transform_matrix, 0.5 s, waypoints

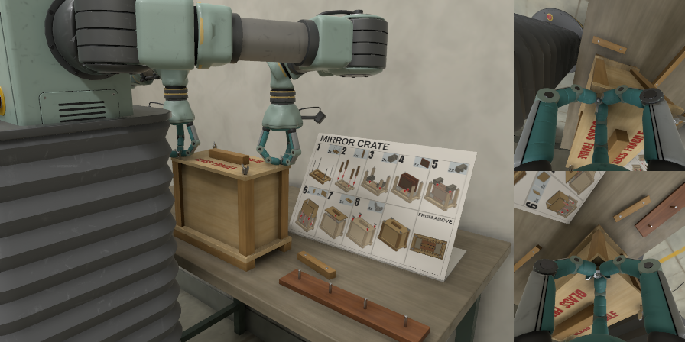R 485 -137 1024, 0 0 -100, -96 -27 0, 8, tips 0 -14 131, 10 4 130, -10 7 131. L 363 114 1026, 0 0 -100, 67 74 0, 9, tips 0 13 131, 11 -7 132, -11 -3 131. Base. Camera -227 -738 1261, 70 67 -26, 69 -72 -1
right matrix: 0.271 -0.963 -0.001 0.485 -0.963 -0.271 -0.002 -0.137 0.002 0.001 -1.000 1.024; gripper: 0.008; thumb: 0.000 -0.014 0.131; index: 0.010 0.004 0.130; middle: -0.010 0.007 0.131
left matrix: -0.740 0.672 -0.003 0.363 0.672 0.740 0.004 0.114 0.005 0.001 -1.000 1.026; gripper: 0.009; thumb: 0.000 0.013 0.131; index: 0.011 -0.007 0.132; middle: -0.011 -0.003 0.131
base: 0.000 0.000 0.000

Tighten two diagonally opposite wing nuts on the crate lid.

right matrix: -0.829 -0.559 -0.003 0.484 -0.559 0.829 0.002 -0.136 0.002 0.003 -1.000 1.025; gripper: 0.000; thumb: 0.000 -0.004 0.124; index: -0.003 0.000 0.121; middle: 0.004 -0.004 0.118
left matrix: 0.434 0.901 -0.002 0.360 0.901 -0.434 0.005 0.115 0.004 -0.004 -1.000 1.027; gripper: 0.000; thumb: 0.000 0.003 0.124; index: -0.005 0.004 0.118; middle: 0.007 0.001 0.120
